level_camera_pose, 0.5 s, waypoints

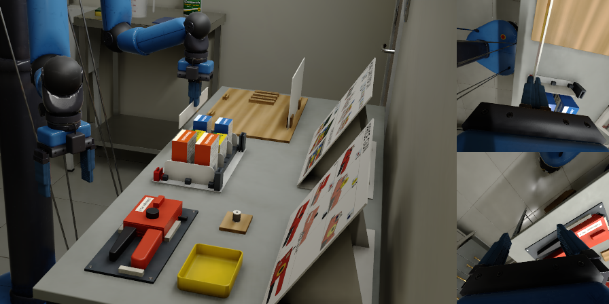R -295 557 1157, 0 100 -1, 65 0 76, 94. L -66 564 1759, 0 100 1, 97 0 -24, 2. Base. Camera 683, 2 38 93, 100 -6 0
R426639539500600499565500576094 L484641690500600501597500476002 B500500500

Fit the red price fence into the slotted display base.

L474646650500600500597500476000
